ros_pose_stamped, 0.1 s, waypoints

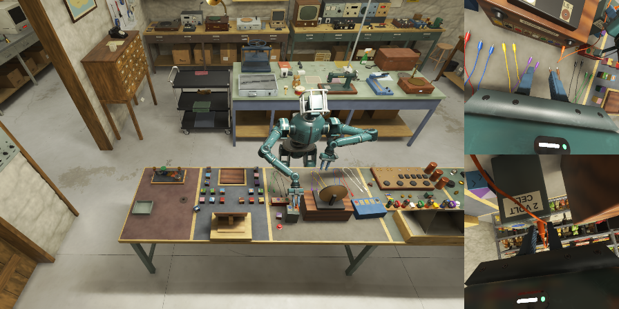R 671 -175 951, 82 0 -57, 1 100 1, 22. L 407 72 1053, 40 -18 -90, 0 -98 20, 31. Base. Camera 1689 -625 2500, -71 -1 -71, 0 100 -2
right_pose: {position: {x: 0.6714, y: -0.1747, z: 0.9509}, orientation: {x: 0.005, y: 0.886, z: 0.001, w: 0.464}}
right_gripper: {position: 0.0225}
left_pose: {position: {x: 0.4067, y: 0.0723, z: 1.0535}, orientation: {x: 0.974, y: 0.022, z: 0.204, w: 0.097}}
left_gripper: {position: 0.0315}
base: {forward: 0.0000, left: 0.0000, turn_left: 0.000}

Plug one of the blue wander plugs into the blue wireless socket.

right_pose: {position: {x: 0.6514, y: -0.1747, z: 0.9709}, orientation: {x: 0.005, y: 0.886, z: 0.001, w: 0.464}}
right_gripper: {position: 0.0231}
left_pose: {position: {x: 0.4218, y: 0.0773, z: 1.0485}, orientation: {x: 0.973, y: 0.021, z: 0.210, w: 0.093}}
base: {forward: -0.0001, left: 0.0000, turn_left: 0.000}
